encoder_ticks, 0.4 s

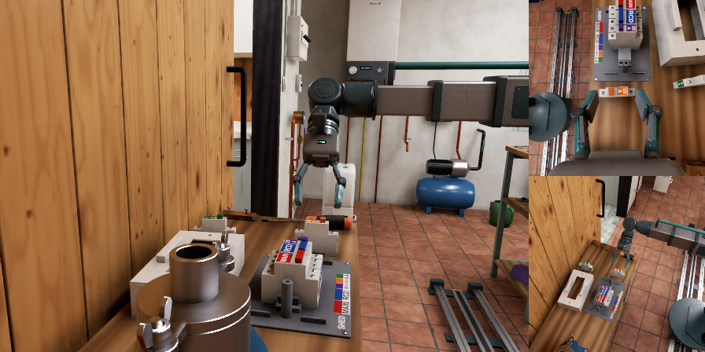R joints -1 89 88 89 37 -90 88, 682 143 102, -2 60 -80, 100 3 0, 61. Torso joints 602. Camera 629 918 309, 19 -96 -21, -98 -20 2
2042,3063,88,89,2470,1021,3054,61,602

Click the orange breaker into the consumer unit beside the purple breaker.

2035,3024,90,90,2470,1053,3031,61,602
